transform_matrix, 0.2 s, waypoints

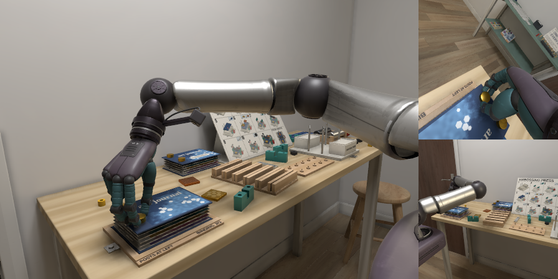R 502 219 66, 0 0 -100, -39 92 0, 19, tips 14 30 124, 24 64 126, 7 64 126, -10 40 60, -21 40 54. Base. Camera 83 433 298, 71 -67 -21, -69 -72 -3
matrix: -0.922 -0.388 -0.001 0.502 -0.388 0.922 0.000 0.219 0.001 0.000 -1.000 0.066; gripper: 0.019; thumb: 0.014 0.030 0.124; index: 0.024 0.064 0.126; middle: 0.007 0.064 0.126; ring: -0.010 0.040 0.060; little: -0.021 0.040 0.054
base: 0.000 0.000 0.000

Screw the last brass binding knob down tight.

matrix: -0.997 0.072 -0.002 0.501 0.072 0.997 -0.001 0.218 0.002 -0.001 -1.000 0.065; gripper: 0.003; thumb: 0.016 0.040 0.121; index: 0.023 0.059 0.124; middle: 0.006 0.058 0.123; ring: -0.010 0.040 0.059; little: -0.021 0.040 0.053
